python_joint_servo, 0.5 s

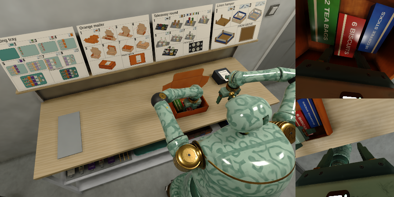R joints 137 46 -112 125 138 -95 102, 429 -183 162, 0 0 -100, 0 -100 0, 75. L joints 111 10 -109 93 120 -86 106, 497 2 25, 0 0 -100, 0 -100 0, 66. Torso joints 199. Base. Camera -61 456 1007, 59 -15 -79, -25 -97 -1
right.servo_j([2.394, 0.806, -1.951, 2.184, 2.406, -1.664, 1.773])
right.gripper.move(0.075)
left.servo_j([1.934, 0.175, -1.894, 1.616, 2.099, -1.498, 1.848])
left.gripper.move(0.066)
torso.move(0.199)
base.move(0.000, 0.000, 0.000)

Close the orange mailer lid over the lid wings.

right.servo_j([2.489, 0.699, -1.894, 2.008, 2.502, -1.737, 1.742])
right.gripper.move(0.000)
left.servo_j([2.115, 0.368, -1.817, 1.725, 2.313, -1.620, 1.791])
left.gripper.move(0.050)
